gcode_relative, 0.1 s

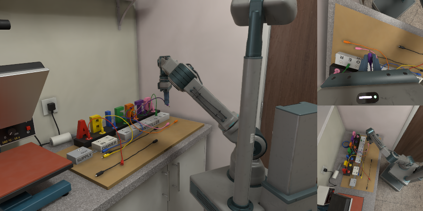R 577 139 188, -2 -3 -100, -81 58 0, 13. Base. Camera -652 690 568, 89 -36 -29, -38 -92 -2

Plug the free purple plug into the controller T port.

G91 G1 X8.0 Y14.3 Z5.6 A4.2 B-3.2 C-2.0 S0.0
